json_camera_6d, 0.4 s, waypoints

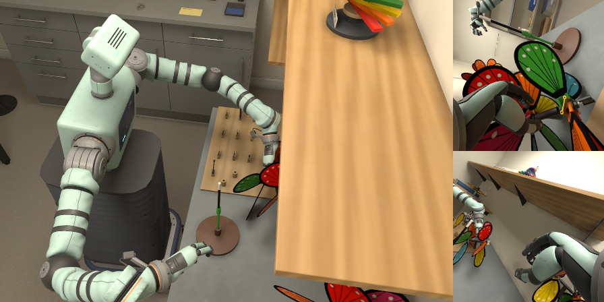R -64 253 892, 38 25 89, 78 -61 -16, 26, tips 13 20 104, 20 59 106, 5 58 105. L 174 84 1352, 37 78 50, 29 -61 74, 32, tips 12 -17 104, 20 -62 105, 5 -62 105. Base. Camera 1994, 3 -66 -75
{"right": {"position": [-0.064, 0.253, 0.892], "rotation": [-0.502, -0.750, 0.430, 0.775, -0.611, -0.160], "gripper": 0.026, "thumb": [0.013, 0.020, 0.104], "index": [0.020, 0.059, 0.106], "middle": [0.005, 0.058, 0.105]}, "left": {"position": [0.174, 0.084, 1.352], "rotation": [-0.883, 0.127, 0.452, 0.291, -0.609, 0.738], "gripper": 0.032, "thumb": [0.012, -0.017, 0.104], "index": [0.020, -0.062, 0.105], "middle": [0.005, -0.062, 0.105]}, "base": [0.000, 0.000, 0.000]}

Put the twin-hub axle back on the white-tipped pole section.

{"right": {"position": [-0.064, 0.253, 0.892], "rotation": [-0.502, -0.750, 0.430, 0.775, -0.611, -0.160], "gripper": 0.026, "thumb": [0.013, 0.020, 0.104], "index": [0.020, 0.058, 0.105], "middle": [0.005, 0.058, 0.105]}, "left": {"position": [0.191, 0.131, 1.384], "rotation": [-0.885, 0.127, 0.448, 0.289, -0.604, 0.743], "gripper": 0.032, "thumb": [0.012, -0.017, 0.104], "index": [0.020, -0.062, 0.105], "middle": [0.005, -0.062, 0.105]}, "base": [0.000, 0.000, 0.000]}
